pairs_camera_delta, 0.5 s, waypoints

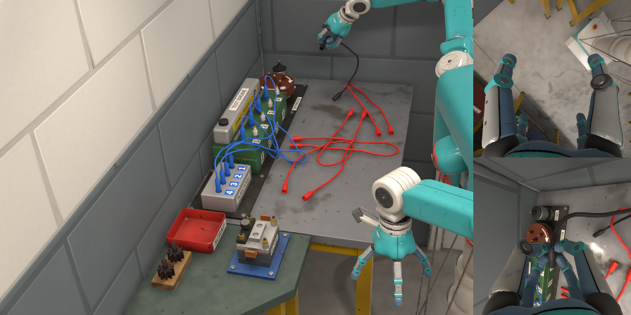R 305 -401 2091, -40 47 78, 39 87 -32, 14, tips 0 -11 122, 12 0 122, 0 16 122, -16 0 121. L 313 235 1223, 9 83 56, 4 -56 83, 126, tips 0 73 123, 73 0 123, 0 -73 123, -73 0 123. Base. Camera 1881, -9 -83 -55

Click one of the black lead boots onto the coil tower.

R: position x=-67 y=-26 z=+44 rotation rx=+30.0 ry=-17.8 rz=-12.1 grip=-14 thumb thumb_x=+0 thumb_y=+13 thumb_z=-8 index index_x=-20 index_y=+0 index_z=-13 middle middle_x=+0 middle_y=-21 middle_z=-12 ring ring_x=+19 ring_y=+0 ring_z=-11 | L: position x=+0 y=+0 z=+0 rotation rx=-0.3 ry=-0.3 rz=-0.1 | base forward=+0 left=+0 turn_left=+0.0
